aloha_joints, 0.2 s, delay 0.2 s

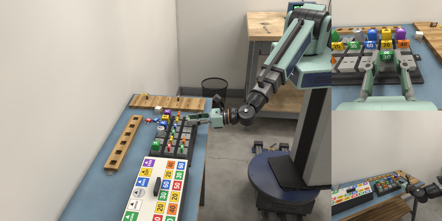R joints -43 60 36 36 -99 -56 -61, 605 260 888, 96 -23 -17, -24 -97 0, 28. Torso joints 701. Base. Camera 709 1254 1588, 0 -84 -54, -100 3 -6
[-0.749, 1.048, 0.036, 0.036, -1.723, -0.985, -1.056, 0.29, 0.701, 0.000, 0.000, 0.000]

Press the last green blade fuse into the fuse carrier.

[-0.743, 1.045, 0.038, 0.038, -1.669, -0.953, -1.087, 0.00, 0.700, 0.000, 0.000, 0.000]
